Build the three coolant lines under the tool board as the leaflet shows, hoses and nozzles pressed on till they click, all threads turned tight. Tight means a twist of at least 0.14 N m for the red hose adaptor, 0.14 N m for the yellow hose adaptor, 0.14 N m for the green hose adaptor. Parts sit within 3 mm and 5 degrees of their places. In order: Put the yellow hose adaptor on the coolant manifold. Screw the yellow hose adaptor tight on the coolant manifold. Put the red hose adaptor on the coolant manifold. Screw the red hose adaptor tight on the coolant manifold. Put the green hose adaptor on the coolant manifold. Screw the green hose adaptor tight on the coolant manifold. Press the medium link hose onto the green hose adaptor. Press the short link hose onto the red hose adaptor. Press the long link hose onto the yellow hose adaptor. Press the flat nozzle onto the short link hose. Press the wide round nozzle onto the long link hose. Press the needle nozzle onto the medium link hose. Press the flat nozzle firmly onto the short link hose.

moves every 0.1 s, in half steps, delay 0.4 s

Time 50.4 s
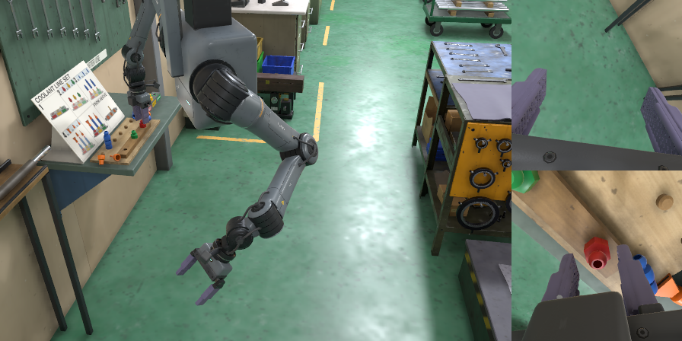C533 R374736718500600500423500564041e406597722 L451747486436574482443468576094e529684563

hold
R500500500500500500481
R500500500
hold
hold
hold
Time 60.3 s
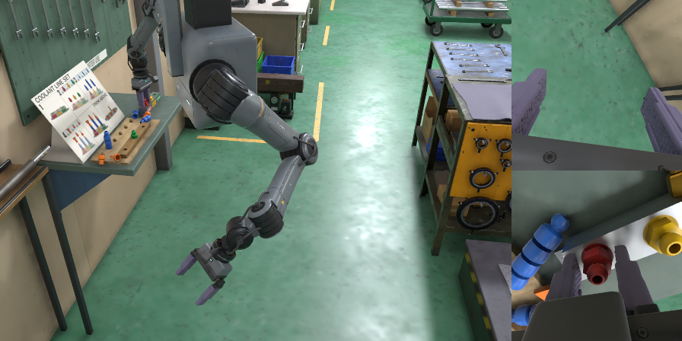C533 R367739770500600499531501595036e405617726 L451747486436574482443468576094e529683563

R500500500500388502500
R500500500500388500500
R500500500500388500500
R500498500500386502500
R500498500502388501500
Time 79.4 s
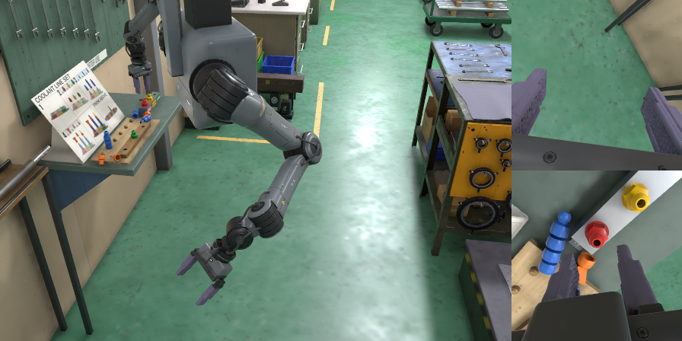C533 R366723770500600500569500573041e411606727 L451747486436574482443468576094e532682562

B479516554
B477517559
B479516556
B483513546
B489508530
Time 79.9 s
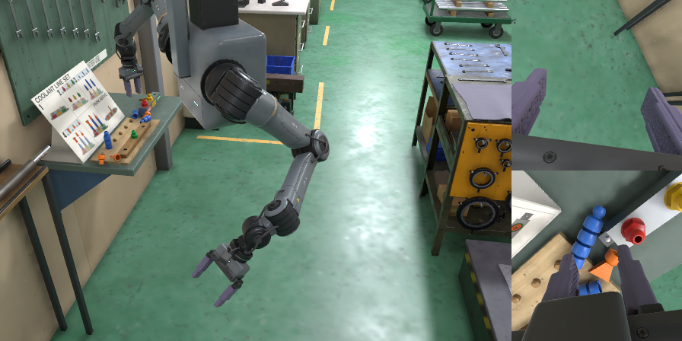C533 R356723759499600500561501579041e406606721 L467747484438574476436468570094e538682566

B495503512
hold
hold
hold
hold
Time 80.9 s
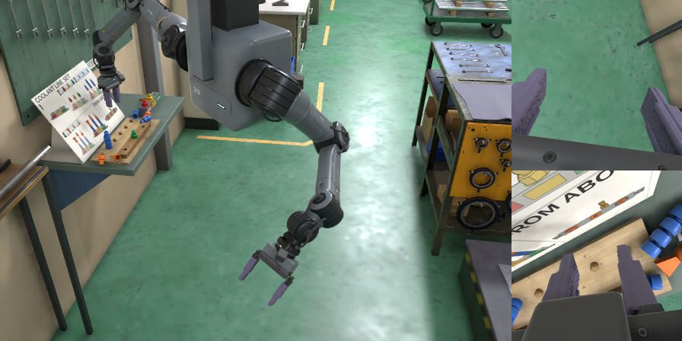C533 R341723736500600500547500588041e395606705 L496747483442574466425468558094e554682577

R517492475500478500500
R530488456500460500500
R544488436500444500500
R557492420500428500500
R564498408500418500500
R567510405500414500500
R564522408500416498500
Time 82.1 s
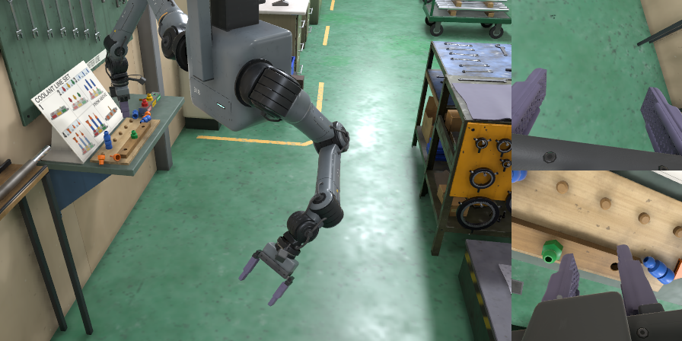C533 R362723705500600500456500590041e403588702 L496747483442574466425468558094e554682577

R501504498500498500500
hold
hold
R500508500500498500500
R500520500500496500500
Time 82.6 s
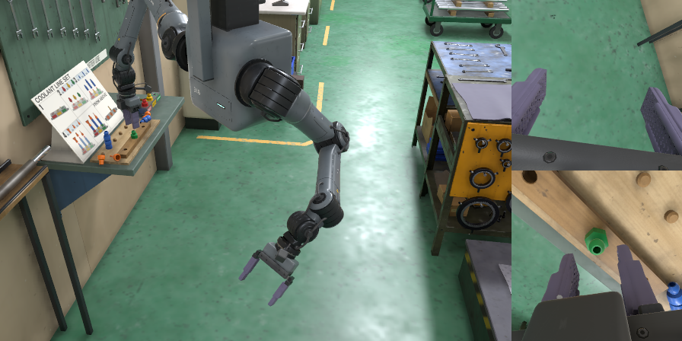C533 R370728694500600500427500568041e400589701 L496747483442574466425468558094e555682577

R500534500500494500500
R500542500500492500500
R500540500500494500500
R500532498500496500500
R500522500
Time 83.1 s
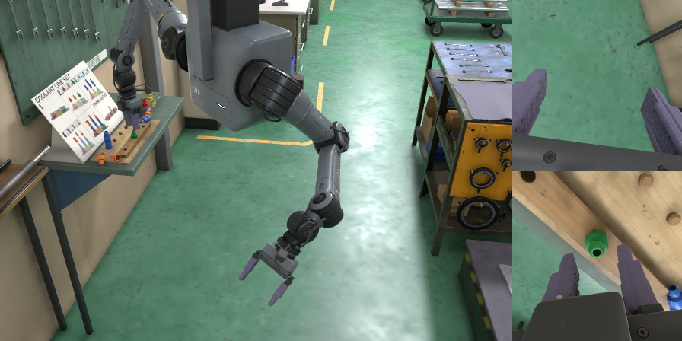C533 R370731694500600500426500567041e399591701 L496747483442574466425468558094e555682577

R502512500
hold
hold
R499500502500500500481
hold
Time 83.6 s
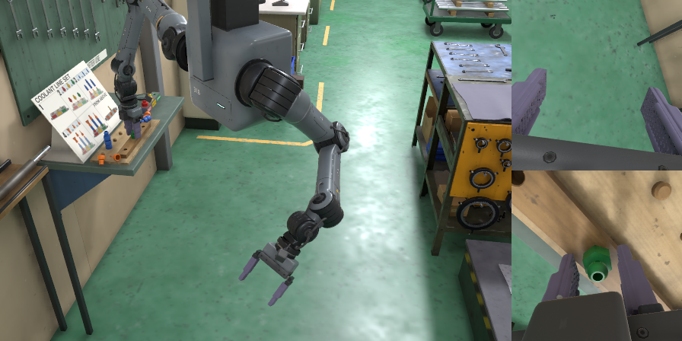C533 R370740694500600500423500563041e395599702 L496747483442574466425468558094e555682577

R500500500
hold
hold
hold
R500498500
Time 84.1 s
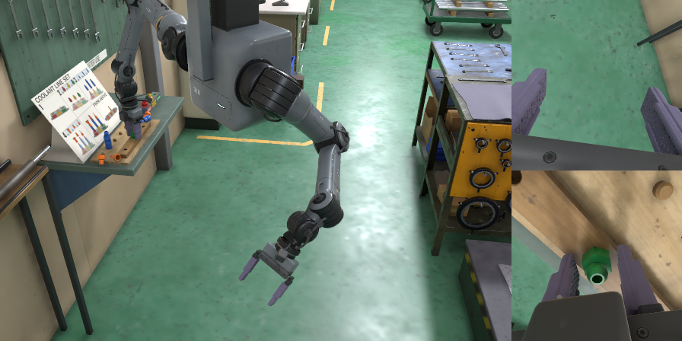C533 R370741694500600500423500563041e395600702 L496747483442574466425468558094e555682577

R500492500
R500480500
R500458500
R500436500
R500422500
R500422500
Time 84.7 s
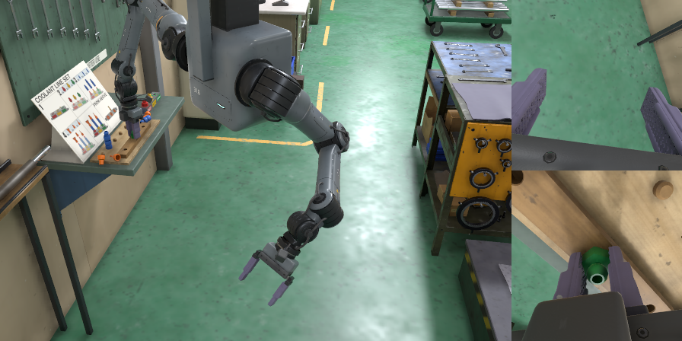C533 R370740694500600500423500563025e395599702 L496747483442574466425468558094e555682577

R500438500
R500460500
R500482500
hold
hold
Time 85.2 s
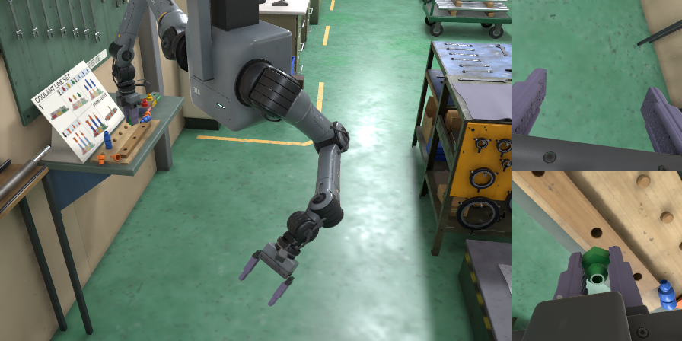C533 R370722694500600500423500563025e403584700 L496747483442574466425468558094e555682577

hold
R500500500 B503498497
B512493488
B525486476
B536479465
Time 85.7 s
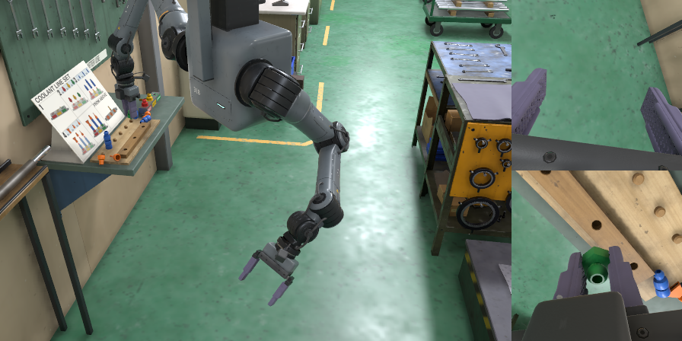C533 R370717694500600500423500563025e405580698 L496747483442574466425468558094e555682577

B544473457
B548470453
B547471454
B543474458
B535478465
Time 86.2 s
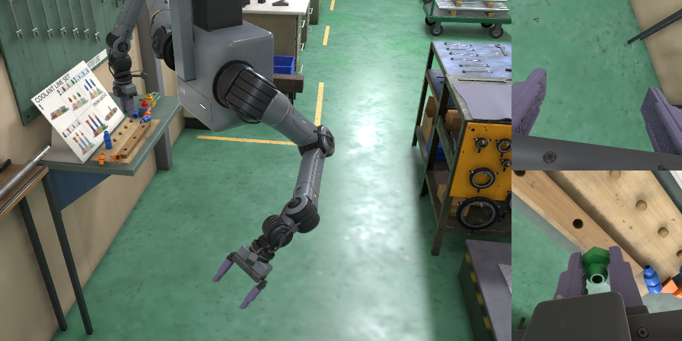C533 R366717701500600500428500570025e402580702 L473747481440574471430468564094e542682571

B525485475
B513493487
B507497493
B513497487
B528493474
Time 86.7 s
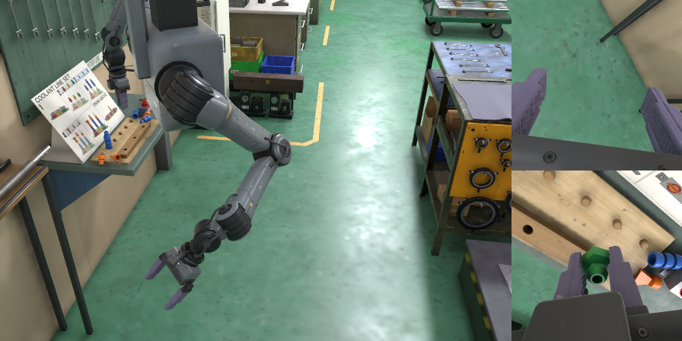C533 R357717718500600500440500580025e393580713 L427747483436574481441468575094e510682560

B542489462
B551486455
B554485451
B553485451
B548486456
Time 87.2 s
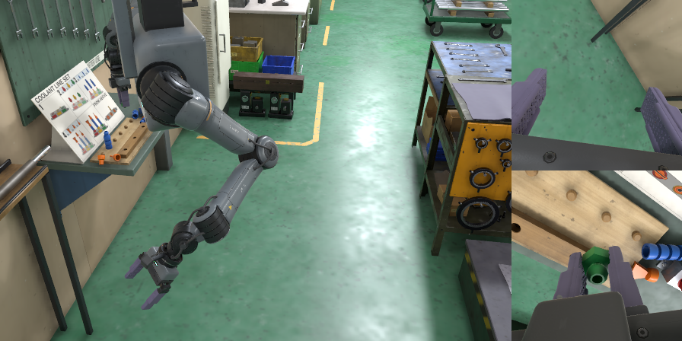C533 R357717723500600500446500584025e391580716 L411747483435575486447468579094e498682556

B539489464
B527493475
B513497488
hold
hold
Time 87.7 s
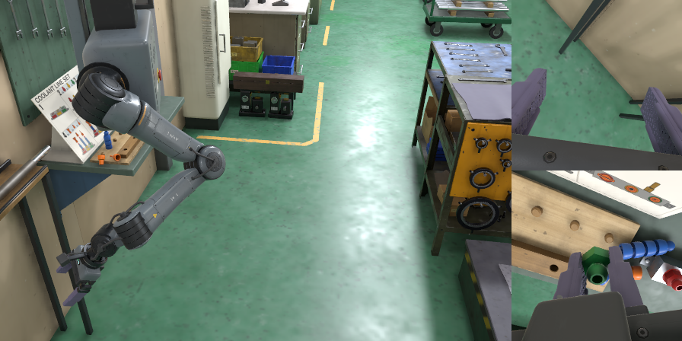C533 R351717734500600500462500592025e385580720 L361747488433574498462468587094e461682544

hold
hold
hold
hold
R503498505500488500500
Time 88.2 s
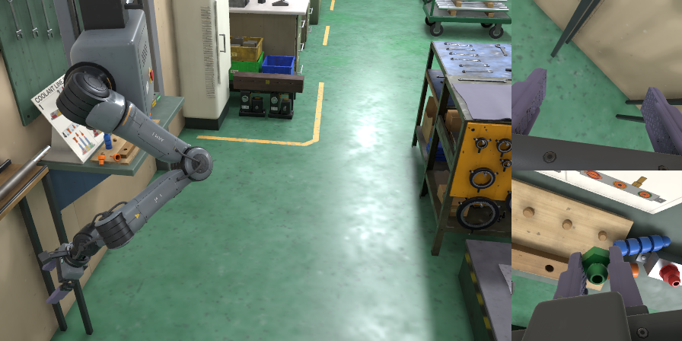C533 R351717736500600500465500594025e383580722 L354747490433575500464468588094e451682542

R503494514500474500500
R507492527500456500500
R511490536500436500500
R515490546500420500500
R519490551500408500500
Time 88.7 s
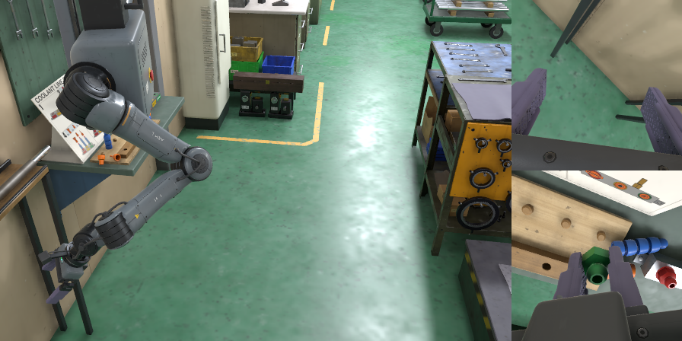C533 R351717736500600500459500591025e383580722 L353747490433574500465468588094e451682542

R517492553500402500500
R516494556500402502500
R517498553500402502500
R517500553500402500500
R517502553500402500500
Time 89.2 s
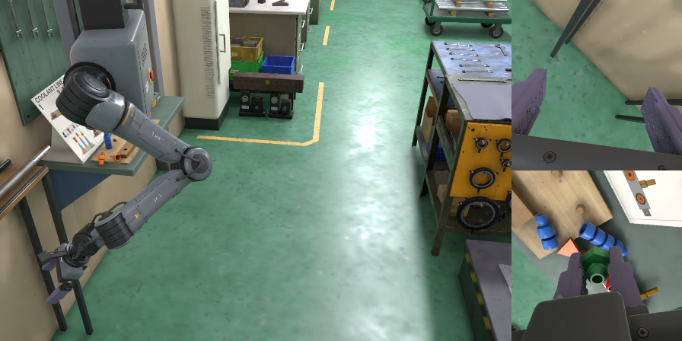C533 R355714748500600500409501541025e379577720 L353747490433574500465468588094e451682542

R517504553500402502500
R518508555502402501500
R518510555502400500500
R517512553500402500500
R517514553500402500500
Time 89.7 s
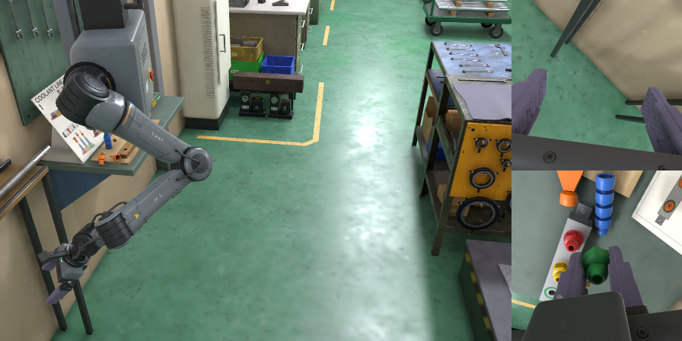C533 R360714763500600499414500449025e371579721 L353747490433574500465468588094e451682542

R517518553500402500500
R515520554500402500500
R516522556502402501500
R518524555502402501500
R517526553500402500500
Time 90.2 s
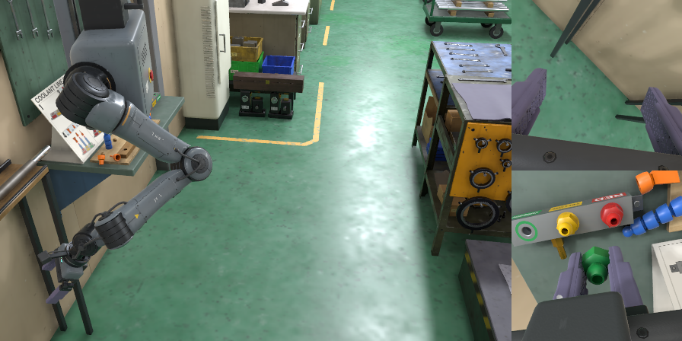C533 R364717779500600500492500400025e363588725 L353747490433574500465468588094e451682542

R517528552500404500500
R516528548500414500500
R514524540500428502500
R509518529502448501500
R506512517502468500500
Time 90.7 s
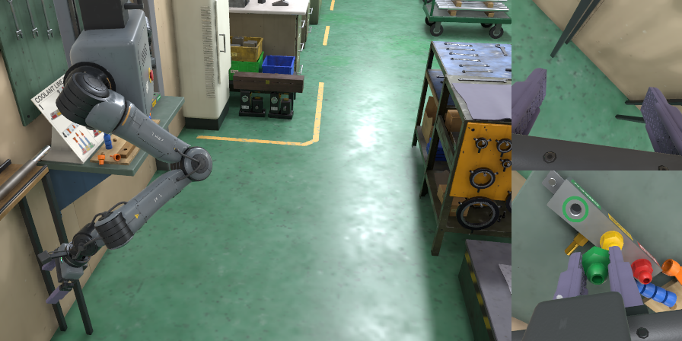C533 R369724794500600500577500436025e361605730 L353747490433574500465468588094e451682542

R500506508500486500500
R500502502500496500500
hold
R500500500
R500500500500498500500
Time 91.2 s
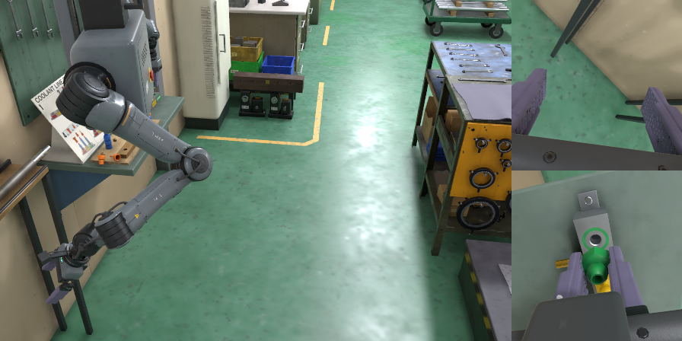C533 R372729802500600500599500483025e366619733 L353747490433574500465468588094e451682542

R500504500500490500500
R500510500500480500500
R500518500500464500500
R500522500500450500500
R500524500500448500500
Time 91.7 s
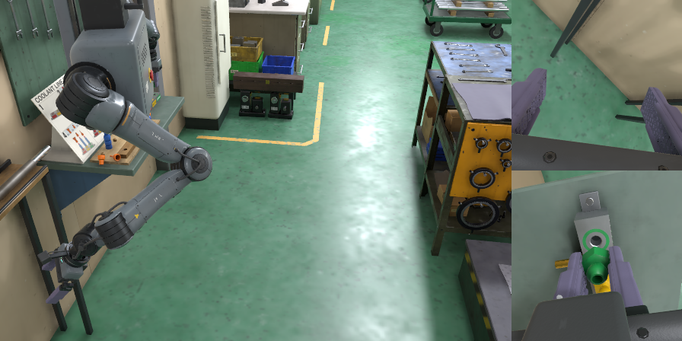C533 R372730802500600500599500487025e366620734 L353747490433574500465468588094e451682542

R500526500500456500500
R498524500500474500500
R500520500500488500500
R500512500
R500508500
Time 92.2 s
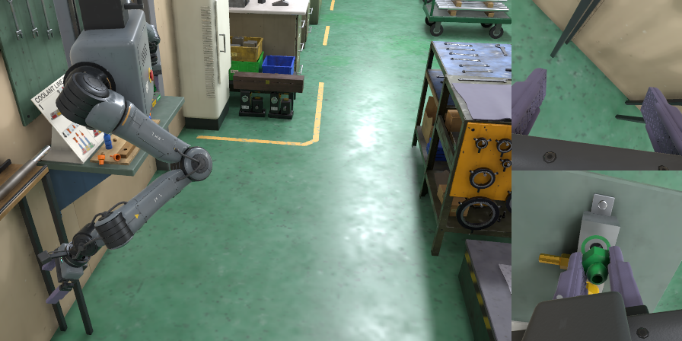C533 R372735802500600500597500525025e368624734 L353747490433574500465468588094e451682542

hold
hold
hold
R500504500502548500500
R500502500502596500500
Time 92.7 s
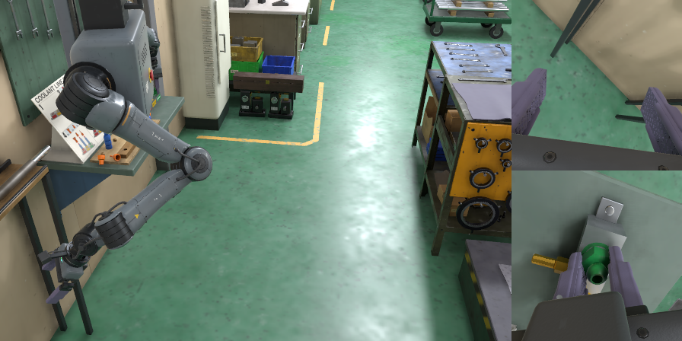C533 R372739802500600499594500534025e369628734 L353747490433574500465468588094e451682542

R500502500500610500500
R500502500500612500500
R502502500500612500500
R502502500500612500500
R502502500500612500500
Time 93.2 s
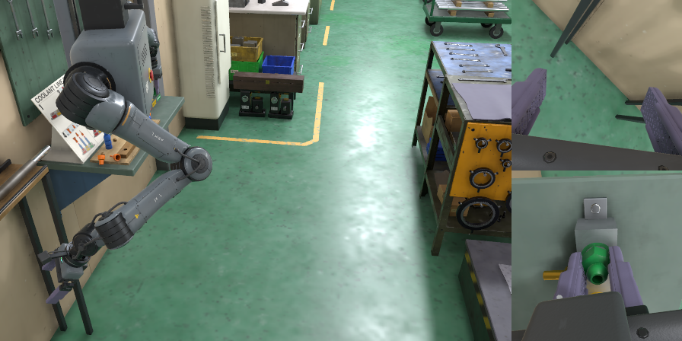C533 R372739802500600500599500489025e369627734 L353747490433574500465468588094e451682542

R502502500500612500500
R502502500500610500500
R502502500500610500500
R502502500500610500500
R502502500500610500500
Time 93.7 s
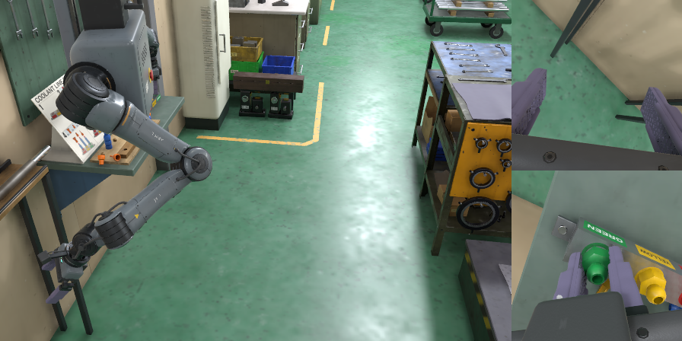C533 R371739802500600500537500407025e369627734 L353747490433574500465468588094e451682542

R501502498500610500500
R501502498500612500500
R501502498500612500500
R501502498500610500500
R501502498500610500500
